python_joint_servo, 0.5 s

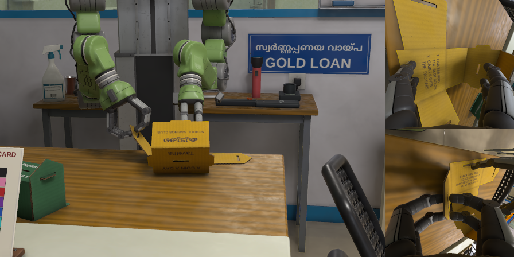R joints -10 -2 28 102 154 140 64, 482 -12 73, 18 48 -86, 1 87 49, 7, tips 18 -16 129, 18 7 128, -18 7 127, -18 -15 128. L joints -15 -39 61 94 22 -99 -136, 496 127 59, 58 0 -82, 82 1 58, 126, tips 18 74 147, 18 -74 147, -18 -74 147, -18 74 147. Torso joints 625. Base. Camera 1882 120 442, -97 1 -25, 1 100 -1
right.servo_j([-0.182, -0.038, 0.494, 1.782, 2.684, 2.437, 1.114])
right.gripper.move(0.007)
right.move_thumb(0.018, -0.016, 0.129)
right.move_index(0.018, 0.007, 0.128)
right.move_middle(-0.018, 0.007, 0.127)
right.move_ring(-0.018, -0.015, 0.128)
left.servo_j([-0.258, -0.679, 1.072, 1.646, 0.379, -1.734, -2.370])
left.gripper.move(0.126)
left.move_thumb(0.018, 0.074, 0.147)
left.move_index(0.018, -0.074, 0.147)
left.move_middle(-0.018, -0.074, 0.147)
left.move_ring(-0.018, 0.074, 0.147)
torso.move(0.625)
base.move(0.000, 0.000, 0.000)

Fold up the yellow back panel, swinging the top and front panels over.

right.servo_j([-0.151, 0.038, 0.570, 1.574, 2.591, 2.694, 0.884])
right.move_index(0.018, 0.006, 0.128)
right.move_middle(-0.018, 0.006, 0.127)
right.move_ring(-0.018, -0.012, 0.128)
left.servo_j([-0.261, -0.686, 1.045, 1.657, 0.354, -1.687, -2.383])
left.move_index(0.018, -0.081, 0.143)
left.move_middle(-0.018, -0.080, 0.144)
